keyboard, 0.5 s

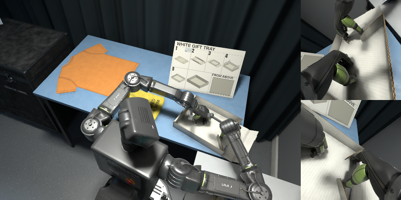R 429 1058 631, 0 100 -1, 67 0 74, 89, tips 14 -4 125, 21 99 126, 4 100 125, -12 102 122, -27 100 105. L 303 1075 708, 0 100 1, -100 0 2, 32, tips 15 -23 124, 21 -69 125, 4 -70 125, -12 -72 121, -28 -74 110. Base. Camera 1892, 1 78 63, 100 -1 0

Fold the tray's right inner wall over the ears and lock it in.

R> d4 r6 s3 x48 thumb 2 38 0 index 0 -18 3 middle 0 -13 0 ring 0 -7 0 little 0 -5 3 L> x1
